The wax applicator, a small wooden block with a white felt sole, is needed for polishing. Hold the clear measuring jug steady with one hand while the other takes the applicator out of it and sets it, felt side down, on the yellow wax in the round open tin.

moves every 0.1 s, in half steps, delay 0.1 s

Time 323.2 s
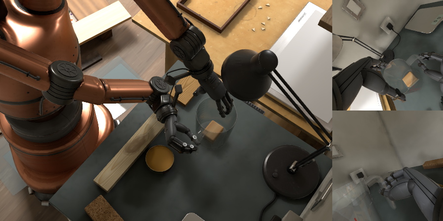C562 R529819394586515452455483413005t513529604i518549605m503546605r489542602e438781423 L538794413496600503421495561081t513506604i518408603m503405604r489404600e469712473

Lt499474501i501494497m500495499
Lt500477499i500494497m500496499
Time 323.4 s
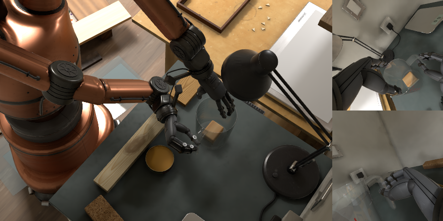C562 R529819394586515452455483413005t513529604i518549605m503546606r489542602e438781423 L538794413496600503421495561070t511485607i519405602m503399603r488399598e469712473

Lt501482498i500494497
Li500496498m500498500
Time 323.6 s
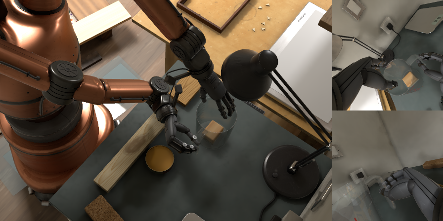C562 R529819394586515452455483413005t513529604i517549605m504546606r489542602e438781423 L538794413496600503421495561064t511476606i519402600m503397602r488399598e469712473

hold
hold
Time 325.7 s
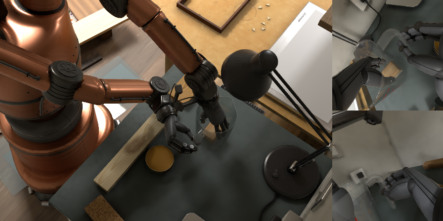C562 R530819394586515452455483413005t513529604i517549605m504546606r489542602e438781423 L538827414476595519426469560057t512467605i519399599m503396602r488399598e478740466

L499528498
L498522501
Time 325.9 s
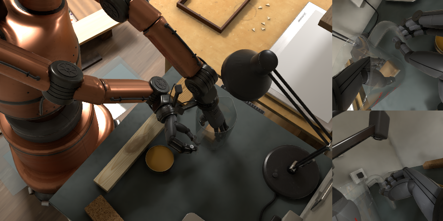C562 R529819394586515452455483413005t513529604i517549605m503545606r489542602e438781423 L538831414475595520426468559057t512467605i519399599m503396602r488399598e479745465

L498514501
hold
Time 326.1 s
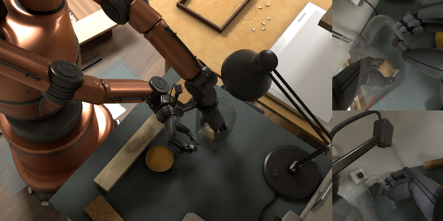C562 R529819394586515452455483413005t513529604i517549605m503545606r489542602e438781423 L538833414475595520426468559057t512467605i519399599m503396602r488399598e479747465

hold
Lt504484493i499509505m500511504r501511505
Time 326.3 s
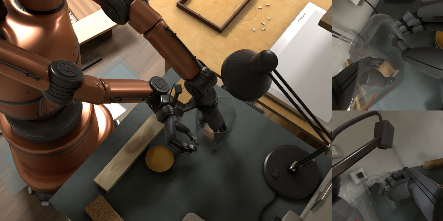C562 R529819394586515452455483413005t513529604i517549605m503545606r489542602e438781423 L538833414475595520426469559057t512467605i519399599m503396602r488399598e479747465

Li499512505m500513504r501512505
Li499511505
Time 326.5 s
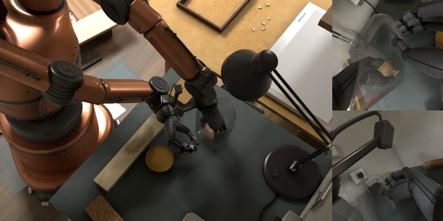C562 R529819394586515452455483413005t513529604i517549605m503545606r489542602e438781423 L538833414475595520426469559047t514461603i519402600m503401605r489404600e479747465

Lt503482489i499512505m500509502r500508502
Lt502478486i500512504m500512502r501509502
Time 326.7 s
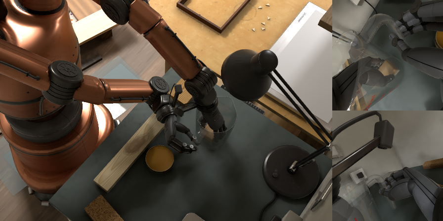C562 R529819394586515452455483413005t513529604i517549605m503545606r489542602e438781423 L538833414475595520426469559045t516462603i518405602m503405606r489407602e479747465

Lt501478486m500513502r501510502
Lt499477486i500511504m500513502r501511502
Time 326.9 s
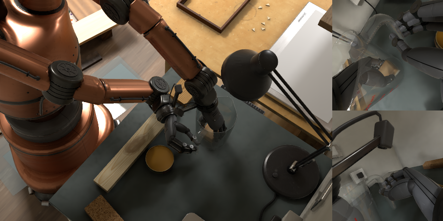C562 R529819394586515452455483413005t513529604i517549605m503545606r489542602e438781423 L538833414475595519426469559043t516463603i518407602m503408606r489410602e479747465

Li500509503m501513502r502511502
Lr502512502
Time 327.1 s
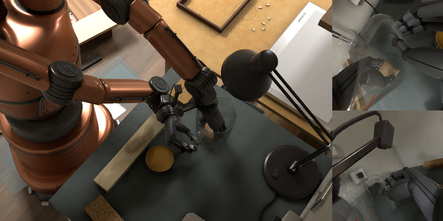C562 R529819394586515452455483413005t513529604i517549605m503545606r489542602e438781423 L538833414475595519426469559043t516463603i517407602m503408606r489411602e479747465

hold
hold
L499482498
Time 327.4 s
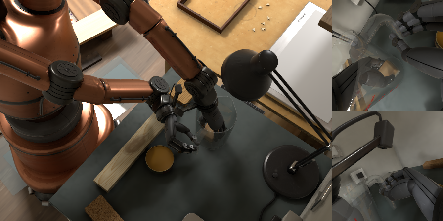C562 R529819394586515452455483413005t513529604i517549605m503545606r489542602e438781423 L538833414475595519426469559042t516463603i517408603m503409606r489411602e479747465

L499456498500500497500
Rt499514495m501493496r501500500 L500422500494500492500
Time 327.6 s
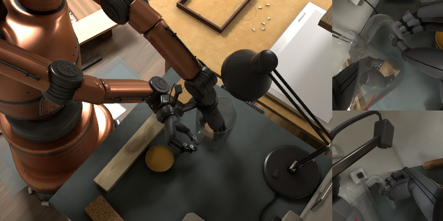C562 R530819394586515452455483413005t513529604i517549605m503545606r489542602e438781423 L538832414475595520426468559042t516463603i517408603m503409606r489411602e479746465

L497400502490500487500
L495390504487500482500
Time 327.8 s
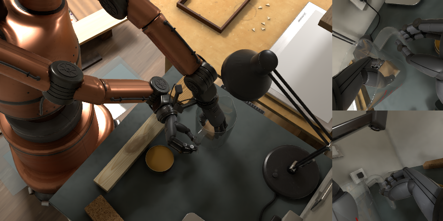C562 R530819394586515452455483413005t513529604i517549605m503545606r489543602e438781423 L538824413478596518425472560042t516463603i517408603m503409606r489411602e478739466

L495390504484500479500
L489392498486500485500
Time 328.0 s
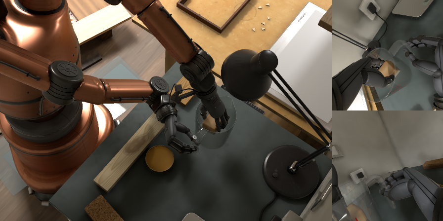C562 R529819394586515452455483413005t513529604i517549605m503545606r490543602e438781423 L538810413486598512423482561042t516463603i517408603m503409606r489411602e473721470

L478398491491500492500
L457418472496502495500
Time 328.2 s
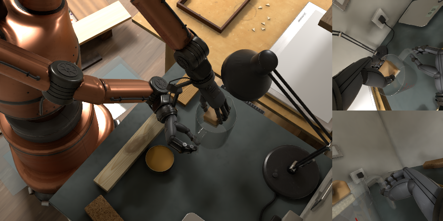C562 R529819394586515452455483413005t513529604i517549605m503545606r490543602e438781423 L537801413491599508423488562042t516463603i517408603m503409606r489411602e471717471

L437442452502506499500
L426466440504516502500
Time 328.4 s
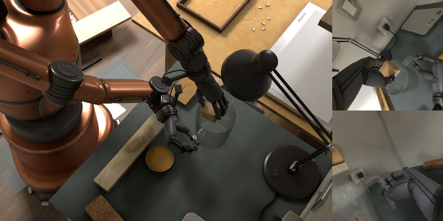C562 R529819394586515452455483413005t513529604i517549605m503545606r490543602e438781423 L531790409493600506423491563042t516463603i517408603m503409606r489411602e464709471

L422486436506530505500
L422504436508536504500
